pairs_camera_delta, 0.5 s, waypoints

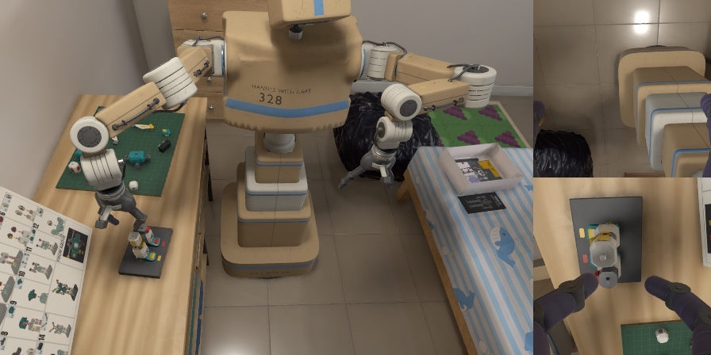R -371 120 908, -11 60 79, -98 -19 1, 39, tips 0 -28 146, 0 27 147. L 301 23 1043, -7 61 79, -100 1 -9, 126, tips 0 75 146, 0 -74 147. Base. Camera 1784, 7 -61 -79

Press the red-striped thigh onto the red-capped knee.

R: position x=-97 y=-73 z=+72 rotation rx=-3.0 ry=+19.3 rz=+23.9 grip=-5 thumb thumb_x=+0 thumb_y=+3 thumb_z=-1 index index_x=+0 index_y=-2 index_z=+0 | L: position x=+0 y=+0 z=+0 | base forward=+0 left=+0 turn_left=+0.0
